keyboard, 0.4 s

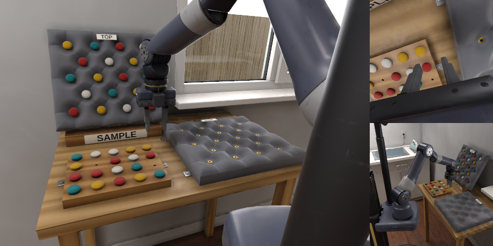R -78 276 654, 0 100 0, 94 0 33, 41. Base. Camera 359, 2 37 93, 100 -5 0

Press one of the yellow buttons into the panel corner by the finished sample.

> a31 f31 w2 q2
